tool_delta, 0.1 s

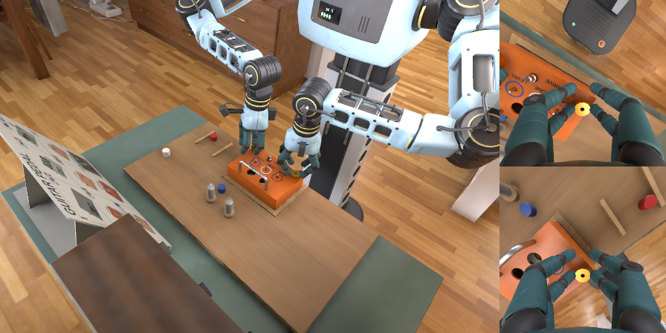R 28 577 659, -8 100 -1, -13 0 99, 18, tips 19 -17 131, 19 17 130, -19 19 132, -19 -19 132. L 152 577 583, 2 100 8, 98 0 -20, 17, tips 19 17 131, 19 -16 130, -19 -19 132, -19 18 132. Base. Camera 665, 4 71 71, 100 -5 0

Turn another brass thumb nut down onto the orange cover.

R496511500493500577502t500499500i500501500m500497500r500502500 L496511500493500577502t500501500i500499501m500503499r500498500 B500500500
